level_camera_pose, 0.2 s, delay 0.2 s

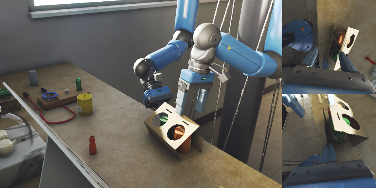R 104 479 813, 39 62 -68, -87 0 -50, 0. L 158 394 746, -14 99 -7, -85 -15 -50, 70. Base. Camera 499, 1 42 91, 100 -2 0
R526620453539562432413500450000 L539598437486599493415485450070 B500500500

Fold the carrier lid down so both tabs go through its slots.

L544602439486599493415484450070
